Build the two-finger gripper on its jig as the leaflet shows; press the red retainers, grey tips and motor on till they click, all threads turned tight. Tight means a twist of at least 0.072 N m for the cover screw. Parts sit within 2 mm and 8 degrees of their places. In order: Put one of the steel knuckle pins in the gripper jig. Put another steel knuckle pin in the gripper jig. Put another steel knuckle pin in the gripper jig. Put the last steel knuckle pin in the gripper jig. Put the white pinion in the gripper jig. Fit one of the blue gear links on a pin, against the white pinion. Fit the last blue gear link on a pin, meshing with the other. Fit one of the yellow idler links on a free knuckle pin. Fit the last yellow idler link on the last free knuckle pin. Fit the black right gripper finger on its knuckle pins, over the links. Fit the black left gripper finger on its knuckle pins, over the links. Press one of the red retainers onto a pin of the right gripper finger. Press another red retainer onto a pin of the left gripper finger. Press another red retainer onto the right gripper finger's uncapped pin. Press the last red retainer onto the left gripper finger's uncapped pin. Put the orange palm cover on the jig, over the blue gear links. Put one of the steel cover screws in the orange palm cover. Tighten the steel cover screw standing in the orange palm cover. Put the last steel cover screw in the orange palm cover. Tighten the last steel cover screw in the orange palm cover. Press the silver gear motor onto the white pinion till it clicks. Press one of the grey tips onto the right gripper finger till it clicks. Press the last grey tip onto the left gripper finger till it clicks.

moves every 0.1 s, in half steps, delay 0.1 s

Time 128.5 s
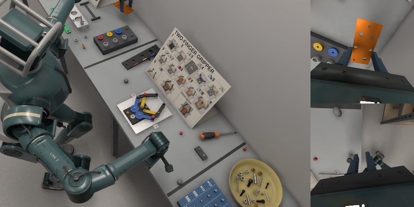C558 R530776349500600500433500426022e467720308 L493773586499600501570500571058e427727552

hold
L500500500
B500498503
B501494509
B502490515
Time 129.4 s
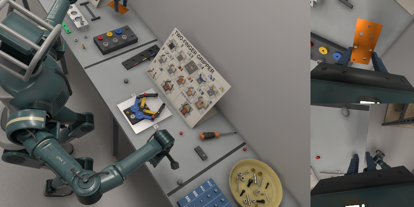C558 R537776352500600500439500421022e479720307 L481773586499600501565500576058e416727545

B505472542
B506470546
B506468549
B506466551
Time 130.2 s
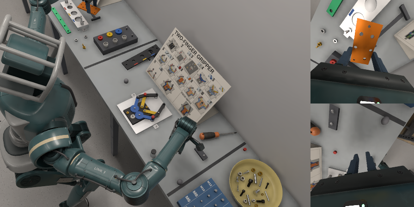C558 R560776369500600500465500406022e519720309 L437773576499600501539500592058e387727517

B507463556
B507464555
B507465553
B506467550
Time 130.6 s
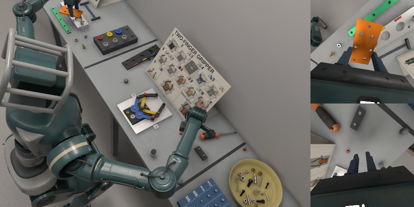C558 R571777382500600500481500402022e541720315 L414773564499600501523500597058e375727498

B506469546
B505472543
B504475539
B504478534
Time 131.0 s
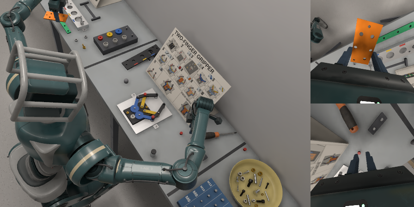C558 R578777393500600500495500400022e557720323 L398773552499600500509500600058e368727482

B503481528
B502485523
B502489517
B501493511
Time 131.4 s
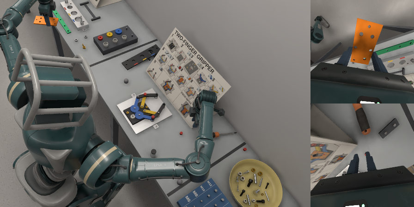C558 R581777400500600500504500400022e565720328 L388773544499600500501500600058e365727473

B500497505
hold
hold
hold
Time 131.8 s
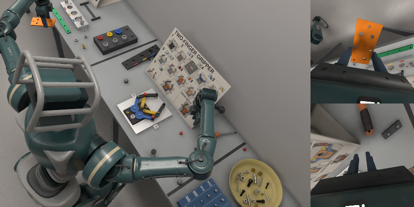C558 R581776402500600500505500400022e566720328 L387773542499600500499500600058e365727471

hold
hold
R491512495500500500506
R481528490
R472544484
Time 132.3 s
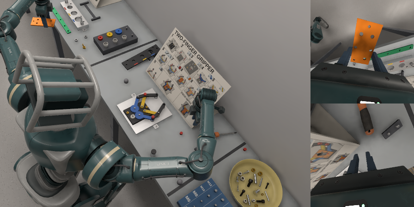C558 R580778401500600500505500400028e566721327 L387773543499600500499500600058e365727471

R466552481
R466550481
R470540485
R481528490
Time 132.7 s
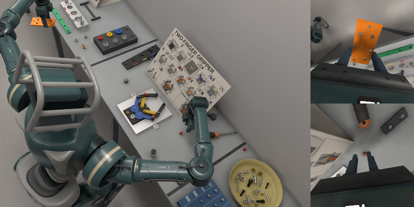C558 R573789397500600500505500400028e566725323 L387773542499600500499500600058e365727471

R489518495500498502500
R494508499
R498502498
hold
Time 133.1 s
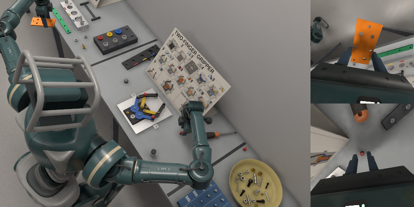C558 R571792396499600500506500400028e566726322 L387773543499600500499500600058e365727471

hold
hold
R496512500
R492522501
R494526501
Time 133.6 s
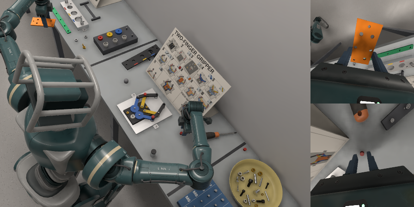C558 R570794396499600499506500400028e566727322 L387773542499600500499500600058e365727471

R496524502
R498522500
R500516500
hold
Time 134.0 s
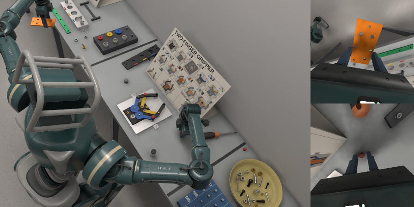C558 R570799396499600499506499400028e567728323 L387773543499600500499500600058e365727471

hold
R500500500500500500472
hold
hold
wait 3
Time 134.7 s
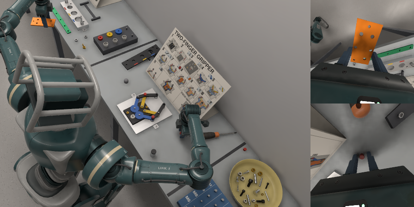C558 R570799396499600500506500400019e567728323 L387773542499600500499500600058e365727471

hold
hold
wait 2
R500482500
R500464500e498480496
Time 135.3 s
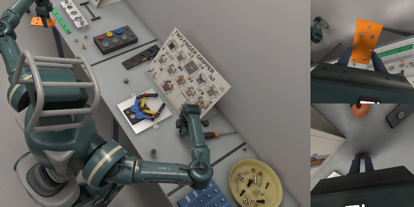C558 R570799396499600499506499400014e567728323 L387773543499600500499500600058e365727471

R498454500
R494454505
R478454518
R453458536500502500500
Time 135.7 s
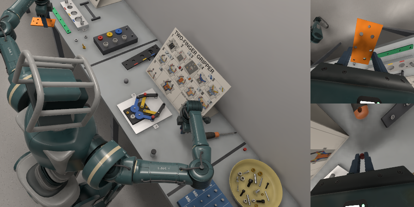C558 R569789397499600500506500400014e566724323 L387773542499600500499500600058e365727471

R432476552
R421492563
R421500563e493484573
R427500557
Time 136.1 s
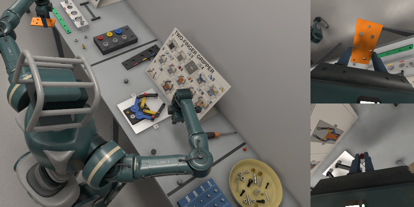C558 R553785409500600499505499400014e565720337 L387773543499600500499500600058e365727471

R440500546
R453502536
R472508523
R487512511
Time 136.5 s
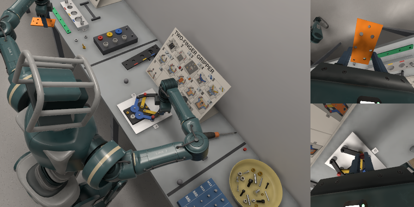C558 R541785418500600499505499400014e563719348 L387773543499600500499500600058e365727471

R496508502
hold
hold
hold
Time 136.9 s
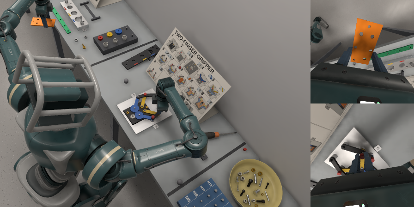C558 R540786419499600499505500400014e563720348 L387773543499600500499500600058e365727471

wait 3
R500504500
R502508500
R502510498
R500510498
R500510500
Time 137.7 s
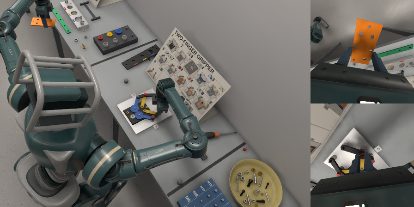C558 R541788419499600499505499400014e563721348 L387773543499600500499500600058e365727471

R500508500
R500506500
hold
hold
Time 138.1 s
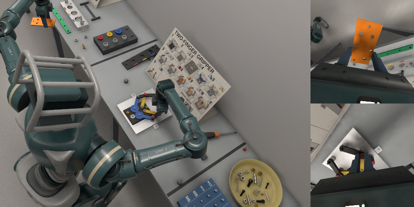C558 R540789419499600499505499400014e563721348 L387773542499600500499500600058e365727471

R500500500
hold
R500502500
R500506500
R500508500
R500512500
R500514498
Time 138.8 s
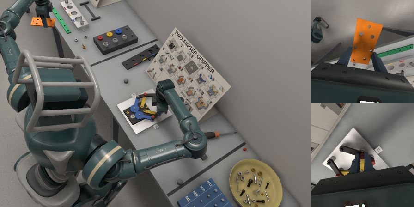C558 R540790419500600500505500400014e563721348 L387773542499600500499500600058e365727471

R500518498
hold
R500518498
hold
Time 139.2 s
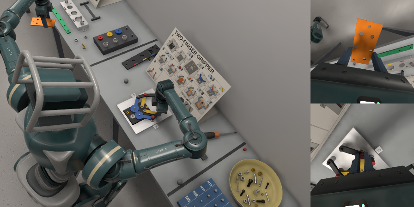C558 R540790419500600500505500400014e564722348 L387773542499600500499500600058e365727471

hold
R502512498
R502508498
R500504500
R500500500500500500510
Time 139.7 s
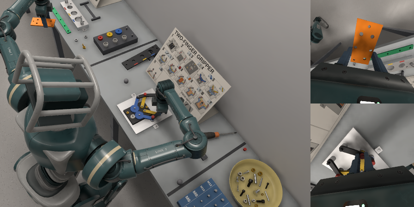C558 R540790419499600500505500400015e564722348 L387773542499600500499500600058e365727471

R500500500500500500507
hold
hold
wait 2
R500480498
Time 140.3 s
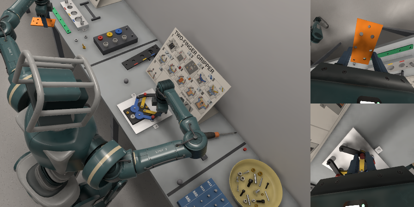C558 R540790419499600500505500400021e564722348 L387773543499600500499500600058e365727471

R504462498
R519466490500498498500e500482482
R540480478501498494500e503484468
R571490463503496492500
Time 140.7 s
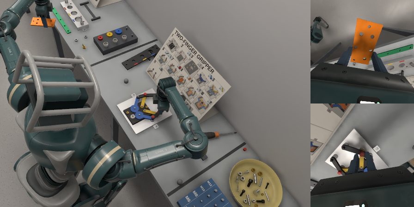C558 R543784417501600500506500400021e564718344 L387773543499600500499500600058e365727471

R594496451503494488507
R605500444503492486500
R607500442503492486500
R609500442503492486500
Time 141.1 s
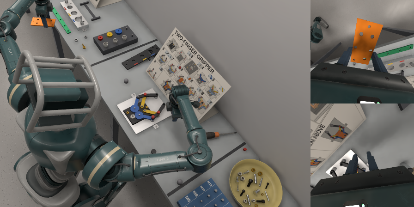C558 R564783407510600503511502401028e566721328 L387773543499600500499500600058e365727471

R609500442503492484500e498510436
R609498442503494484500e495506440
R609498442503494486500e493510446
R609500442503492486500e494514454
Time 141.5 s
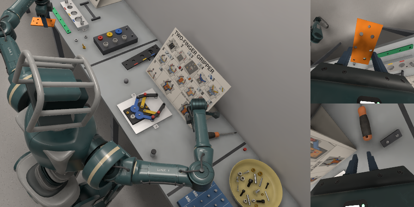C558 R588783394520598506517503401028e565723315 L387773542499600500499500600058e365727471

R609500444503492484500
R610498448501494484500
R612498454501494484500
R615498465503492484500
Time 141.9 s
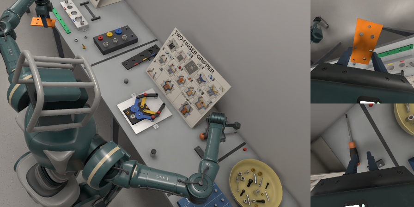C558 R613782382530595509523502403028e564726309 L387773542499600500499500600058e365727471

R618498477503492484500
R615498487501494484500
R608500496501494486500
R588506500501496488500
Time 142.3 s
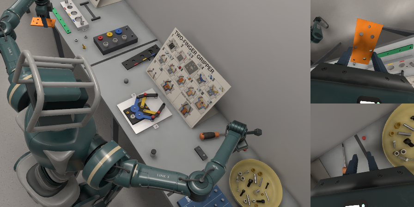C558 R638782377540591512528501404028e566728317 L387773542499600500499500600058e365727471

R564514500501496490500
R538526503
R518534502
R508532503
